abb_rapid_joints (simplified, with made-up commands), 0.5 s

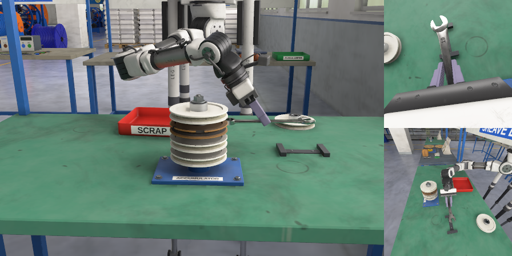R joints 44 75 -81 105 98 -74 144, 716 198 90, -5 58 -81, 100 8 0, 19. Torso joints 658. Base. Camera 1656 139 358, -94 -13 -30, -14 99 -1
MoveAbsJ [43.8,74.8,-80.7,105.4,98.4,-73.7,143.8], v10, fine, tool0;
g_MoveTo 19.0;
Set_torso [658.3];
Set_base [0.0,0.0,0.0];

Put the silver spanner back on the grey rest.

MoveAbsJ [33.5,72.1,-84.9,101.5,91.3,-67.1,148.9], v200, fine, tool0;
g_MoveTo 0.0;
